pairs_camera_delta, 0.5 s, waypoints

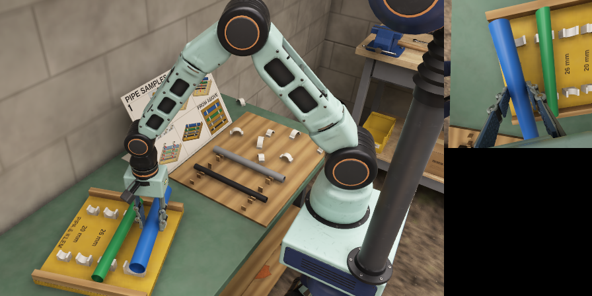R -187 198 1121, -1 79 62, -99 -9 9, 40. Base. Camera 943, 2 -79 -61

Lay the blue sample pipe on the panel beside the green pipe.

position x=-18 y=+18 z=-14 rotation rx=-0.2 ry=+3.2 rz=+3.4 grip=-9 | base forward=+0 left=+0 turn_left=+0.0
